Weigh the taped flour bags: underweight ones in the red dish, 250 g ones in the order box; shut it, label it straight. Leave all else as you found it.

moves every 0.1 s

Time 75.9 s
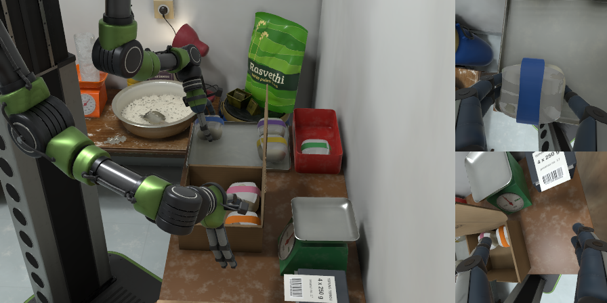C536 R505729487541588525480535408126t500425646i512574647m488574647e406669500 L486766645532594508501509400087t500555645i512452647m488450646e430675590

Lt500495500i500501500m500503500
Lt500488500i500503500m500506500
Lt500485500i500505500m500509500
Li500507500
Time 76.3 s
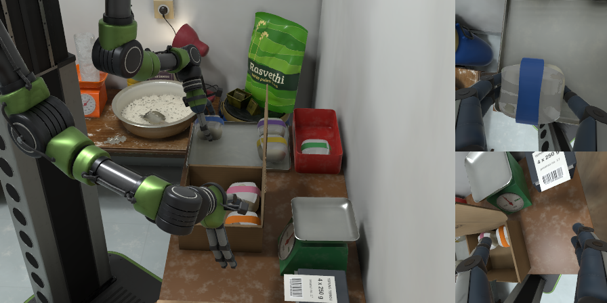C536 R505729487541588525480535408126t500425646i512574647m488574647e406669500 L486767645532594508501509400083t500551645i512452647m488451646e430675590

L499493501t500488500i500508500m500509500
L499482501t500488500i500509500m500510500
L501466500500501499500
L505451497m500510500
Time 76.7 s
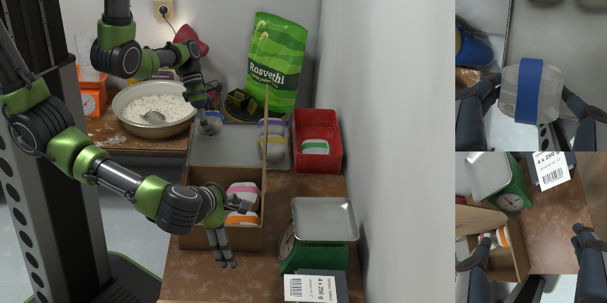C536 R505729487541588525480535408126t500425646i512574647m488574647e406669500 L486760645533594508500509400079t500549645i512453647m488452646e429675589

L514442492500503500500t500489500i500509500
L526442485499506500500m500510500
L539449478499509500500
L548460472499510500500
